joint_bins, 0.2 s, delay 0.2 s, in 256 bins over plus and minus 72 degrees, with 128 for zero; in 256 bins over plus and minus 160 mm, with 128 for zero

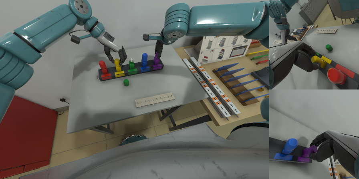R joints 113 50 -101 118 57 -86 95, 553 -241 92, -1 0 -100, 91 -42 -1, 21, tips 10 29 123, 25 64 125, 7 67 126. L joints 99 10 -80 59 115 -81 -67, 553 -15 92, -1 0 -100, 42 91 0, 21, tips 16 -29 124, 24 -65 125, 5 -65 125. Torso joints 188. Base. Camera 186 -16 423, 48 -12 -87, -25 -97 0

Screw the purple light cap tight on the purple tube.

129 126 126 126 129 127 132 14 129 128 128 128 128 128 128 128 128 128 125 128 122 128 124 122 18 128 128 128 128 128 128 128 128 128 128 128 128 128
